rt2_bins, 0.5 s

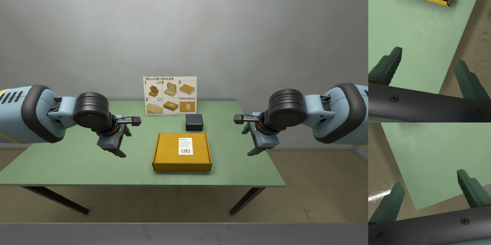R 413 -248 1064, 27 0 -96, 96 0 27, 80. L 414 233 1050, 24 0 -97, -97 0 -24, 80. Base. Head 0 42. Camera 110 0 1439, 74 0 -67, 0 -100 0

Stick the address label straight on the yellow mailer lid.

0 128 128 128 128 128 128 70 124 140 133 128 125 128 70 128 128 128 128 128
